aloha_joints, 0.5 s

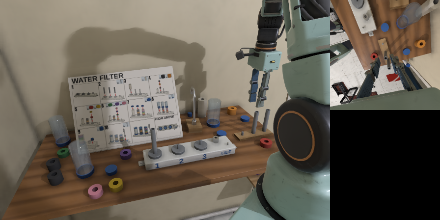R joints 34 25 -26 107 14 51 -125, 295 -379 1025, 0 1 -100, 85 -53 -1, 36. Torso joints 413. Base. Camera 0 336 1367, 67 -58 -47, -68 -74 -5
[0.600, 0.444, -0.449, 1.861, 0.243, 0.899, -2.179, 0.26, 0.413, 0.000, 0.000, 0.000]

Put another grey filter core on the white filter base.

[0.621, 0.457, -0.448, 1.848, 0.245, 0.891, -2.198, 0.26, 0.413, 0.000, 0.000, 0.000]
